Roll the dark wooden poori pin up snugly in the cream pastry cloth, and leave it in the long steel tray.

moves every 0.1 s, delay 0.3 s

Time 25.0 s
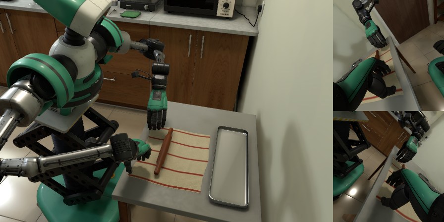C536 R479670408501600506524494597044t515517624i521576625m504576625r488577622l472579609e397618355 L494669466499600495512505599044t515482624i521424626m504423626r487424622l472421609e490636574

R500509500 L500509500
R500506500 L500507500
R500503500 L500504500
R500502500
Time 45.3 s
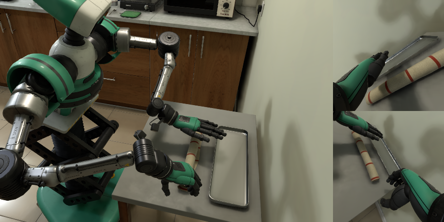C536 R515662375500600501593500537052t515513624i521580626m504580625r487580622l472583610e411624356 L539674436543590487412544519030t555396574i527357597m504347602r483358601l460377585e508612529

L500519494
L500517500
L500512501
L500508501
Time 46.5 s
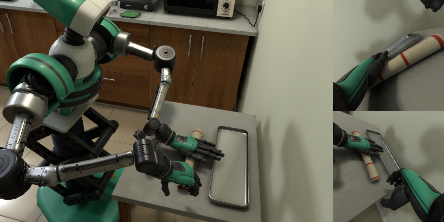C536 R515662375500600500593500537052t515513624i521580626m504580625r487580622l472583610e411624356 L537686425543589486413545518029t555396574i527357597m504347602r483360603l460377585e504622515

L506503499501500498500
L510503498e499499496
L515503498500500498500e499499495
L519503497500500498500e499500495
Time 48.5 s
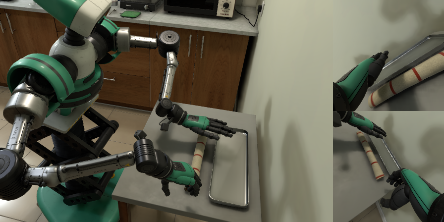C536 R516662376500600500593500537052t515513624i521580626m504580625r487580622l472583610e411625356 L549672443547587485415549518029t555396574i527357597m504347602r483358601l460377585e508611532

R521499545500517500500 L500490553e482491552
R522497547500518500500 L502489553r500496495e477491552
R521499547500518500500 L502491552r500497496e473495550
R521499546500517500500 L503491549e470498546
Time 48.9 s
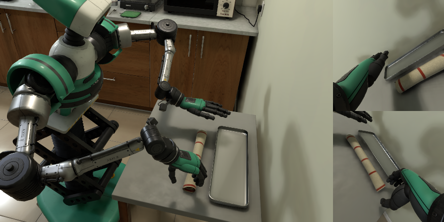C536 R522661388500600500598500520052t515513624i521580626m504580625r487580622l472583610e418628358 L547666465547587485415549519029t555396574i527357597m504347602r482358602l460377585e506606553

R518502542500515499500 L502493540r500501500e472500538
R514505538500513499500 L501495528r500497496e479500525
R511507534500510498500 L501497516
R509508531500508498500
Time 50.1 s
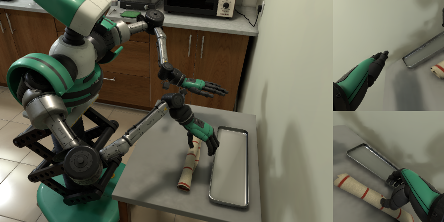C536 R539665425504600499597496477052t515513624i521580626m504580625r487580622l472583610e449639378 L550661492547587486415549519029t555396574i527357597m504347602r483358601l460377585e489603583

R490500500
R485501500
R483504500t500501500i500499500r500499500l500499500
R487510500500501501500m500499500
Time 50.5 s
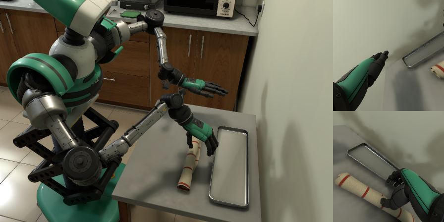C536 R537665425504600499597496477050t515514624i521579626m504580625r487580622l472582610e449639377 L550661492547587486415549519029t555396574i527357597m504347602r483358601l460377585e489603583

R492515500
R496519501
R499518501
R500514500
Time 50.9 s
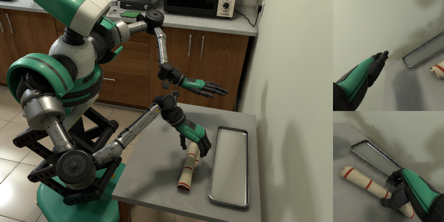C536 R532668425503600499597496476049t515515624i521579626m504579625r487580622l472581610e445640375 L549661492547587486415549519029t555396574i527357597m504347602r483358601l460377585e489603583

R500508500
R500504500
hold
hold
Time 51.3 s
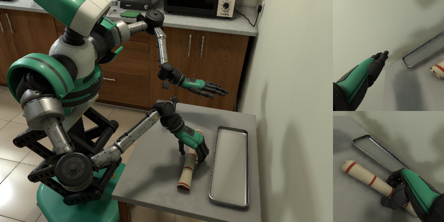C536 R531675425503600499597497476049t515515624i521579626m504579625r487579622l472581610e443643375 L550661492547587486415549519029t555396574i527357597m504347602r483358601l460377585e489603583

Rt500503500i500497500m500497500r500497500l500499500
Rt500508500i500491500m500491500r500492500l500493500
Rt500512500i500487500m500488500r500488500l500490500
Rt500511500i500488500m500488500r500488500l500490500
Rt500509500i500493500m500495500r500495500
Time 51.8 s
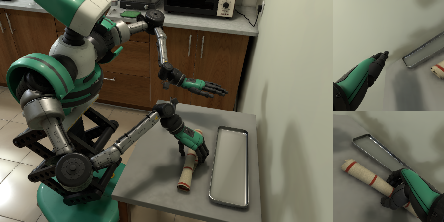C536 R531676425503600499597497476048t515515624i521578626m504578625r487579622l472581610e443644375 L550661492547587486415549519029t555396574i527357597m504347602r483358601l460377585e489603583

Rt500501499i500497499m500499499r500494500l500495500
Rt500509498i500493498m500497499r501492500l500491500
Rt501515496i500490497m500494498r501491500
Rt501519496i500489498
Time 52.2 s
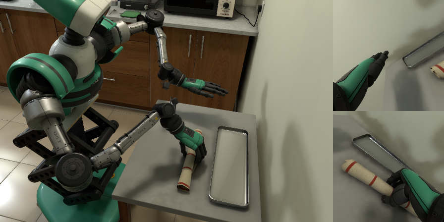C536 R531675425503600499597497476029t515523625i521567626m504567626r487567622l472570610e443644375 L550661492547587486415549519029t555396574i527357597m504347602r483358601l460377585e489603583

Rr500495498
Rr500494498 Lr500501500
Ri499490497m500496499 Lr500497496
Rr501495498
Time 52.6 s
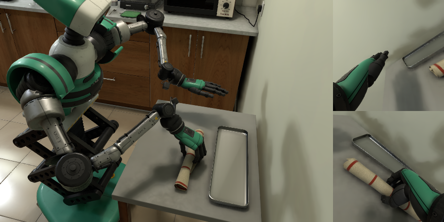C536 R531675425503600499597497476029t517522625i521566626m504565625r487564623l472561610e443644375 L550661492547587486415549519029t555396574i527357597m504347602r483358601l460377585e489603583

Lr499495494
Rt498505499i500497499m499500500r501497499l500505500
Rt499511498i500494499m500499500l500500499
R500498500t499517497i500492498m500497499
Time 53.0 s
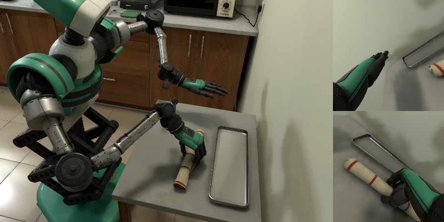C536 R531675425503600499597497476029t517521625i521565626m504564625r487563623l472561610e443644375 L550661492547587486415549519029t555396574i527357597m504347602r483359603l460377585e489603583

R500494500t500521495i500490497l500497500 Lr500501500
R500488500m500496498 Lr500497496
R500480500i500489497
R501475500e507489498
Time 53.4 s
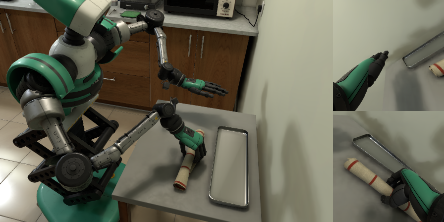C536 R531675425503600499597497476029t517521625i521565626m504565625r487563622l472561609e443643375 L550661492547587486415549519029t555396574i527357597m504347602r482358601l460377585e489603583

R504474500
R511476498
R522479498
R531484498500499500500 Lr500501500
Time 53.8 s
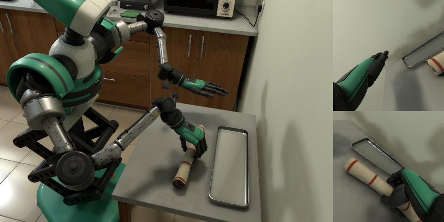C536 R531668425503600499597497476029t517522625i521566626m504565625r487563623l472560609e445641375 L550661492547587486415549519029t555396574i527357597m504347602r483358601l460377585e489603583

R537489499500498499500 Lr500497496
R541493499500497499500
R542497500500497499500
R542501500500497499500
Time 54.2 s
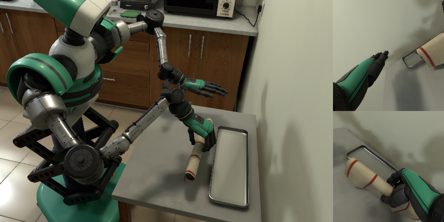C536 R540660424503600499597497476029t517522625i521566626m504565625r487563623l472560609e451637378 L550661492547587486415549518029t555396574i527357597m504347602r483359602l460377585e489603583

R541504499500497499500
R539506497e518489521
R535507495 Lr500501500
R530507494 Lr499497496
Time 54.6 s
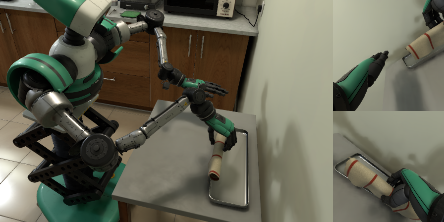C536 R557659423503600499598497481029t517522625i521566626m504565625r487564623l472560609e460634386 L550661492547587486415549519029t555396574i527357597m504347602r483358601l460377585e489603583

R522505495
R513503497
hold
R501500499 Lr500497496
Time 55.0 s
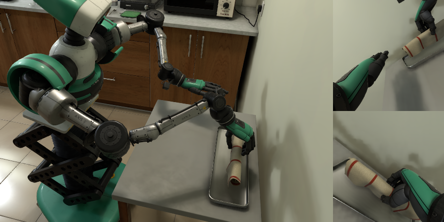C536 R572662421502600500598498482029t517522625i521566626m504565625r487564623l472560609e468629395 L550661492547587486415549519029t555396574i527357597m504347602r483360603l460377585e489604583

hold
R500500500
hold
hold
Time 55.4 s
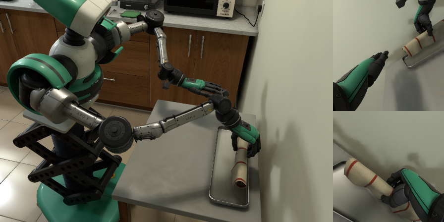C536 R575663420503600499598497482029t517522625i521566626m504565625r487564623l472560609e469628398 L550661492547587486415549519029t555396574i527357597m504347602r482358601l460377585e489604583

hold
hold
hold
hold
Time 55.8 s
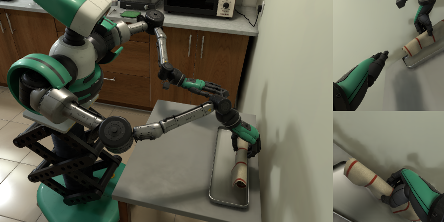C536 R575663420503600499598497482029t517522625i521566626m504565625r487564623l472560609e469628398 L550661492547587486415549519029t555396574i527357597m504347602r483358601l460377585e489604583

hold
hold
hold
hold
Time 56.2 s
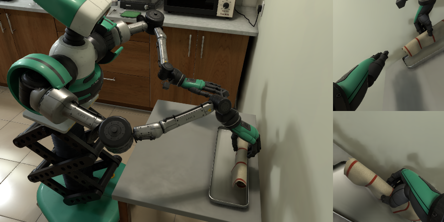C536 R575663420503600499598497482029t517522625i521566626m504565625r487564623l472560609e469628398 L550661492547587486415549519029t555396574i527357597m504347602r483358601l460377585e489604583

hold
R499503500
R499507500
R496511501
R493512501
R490511502
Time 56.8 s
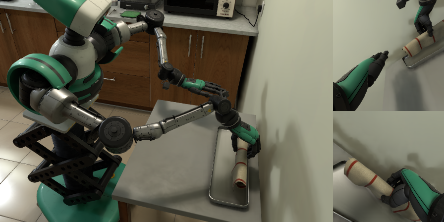C536 R575664420503600499598497482029t517522625i521566626m504565625r487564623l472560609e469629398 L550661492547587486415549519029t555396574i527357597m504347602r483358601l460377585e489604583

R487508503
R486506503
R486506503
R488506502
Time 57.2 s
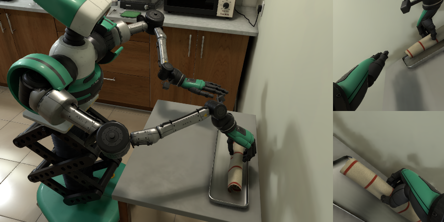C536 R572669421503600499598496482029t517522625i521566626m504565625r487564623l472560609e467632396 L550661492547587486415549519029t555396574i527357597m504347602r483358601l460377585e489604583

R489507502
R491507501
R492506502
R494505501
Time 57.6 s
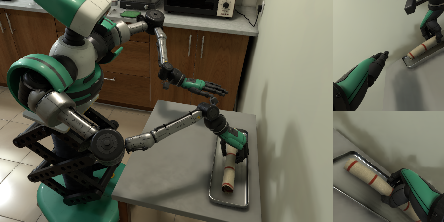C536 R567672422504600499598496482029t517522625i521566626m504565625r487564623l472560609e464636393 L550661492547587486415549519029t555396574i527357597m504347602r483358601l460377585e489604583

R497503500
R499502500
hold
hold
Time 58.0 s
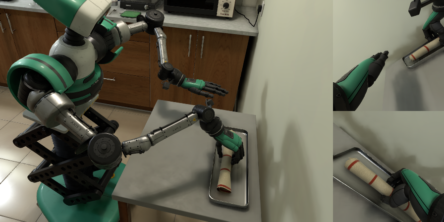C536 R564674423503600499598496482029t517522625i521566626m504565625r487564623l472560609e462638391 L550661492547587486415549519029t555396574i527357597m504347602r483358601l460377585e489604583

hold
Rt499514497i499494498m500499499r500500499l500504500
Rt498503499i500503499m500506500r500508499l500510501
Rt498496499i500509499m500511500r500512499l500514500
Rt498494499i500510499m500510500r500512499l501512500
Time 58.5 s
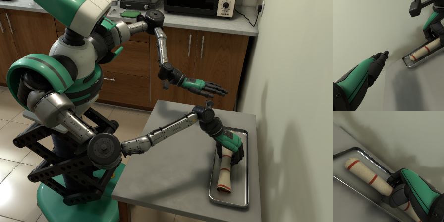C536 R564675423503600499598496482029t517522625i521566626m504565625r487564623l472560609e461638391 L550661492547587486415549519029t555396574i527357597m504347602r483358601l460377585e489604583

Rt499493500i500508500r500507500l500510499
Rt500497500i500503500
hold
R499498500t500498500i500502500m500502500r500502500l500503500
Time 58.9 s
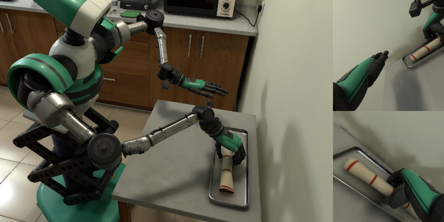C536 R564675423503600499598497482039t515520624i521574625m504574625r487575621l472573610e461638391 L550661492547587486415549519029t555396574i527357597m504347602r483358601l460377585e489604583

R499494500t500493500i500507500m500508500r500507500l500508500
R499488499t500493500r500507500e502492497
R497479497
R492472494500499500500
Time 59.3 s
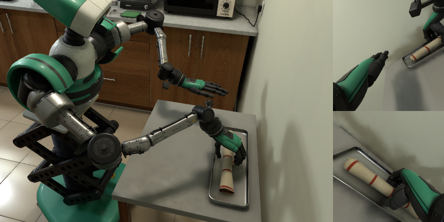C536 R564675423503600499598497482046t515516624i521577625m504577625r487578622l472580609e461638391 L550661492547587486415549519029t555396574i527357597m504347602r483358601l460377585e489604583

R482472487500497501500
R472474479500495501500
R463477473500494501500
R458479470500493501500
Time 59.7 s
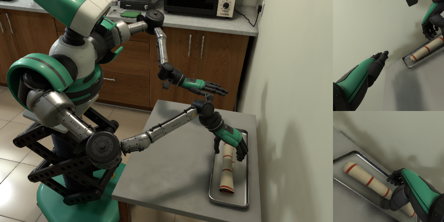C536 R563668422504600499598496482059t515510624i521584625m504584625r487584622l472587609e461635388 L550661492547587486415549518029t555396574i527357597m504347602r483358601l460377585e489604583

R456481469500493502500
R456481469500493502500
R458481470500493502500e462488470
R461483472500494502500e464486474 Lr500501500
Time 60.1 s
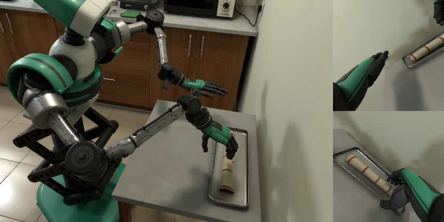C536 R550658414503600499599497489059t515510624i521584625m504584625r487584622l472587609e450634375 L550661492547587485415549519029t555396574i527357597m504347602r483358601l460377585e489604583

R470486479500495502500 Lr500497496
R480491486
R491496493
R497499497
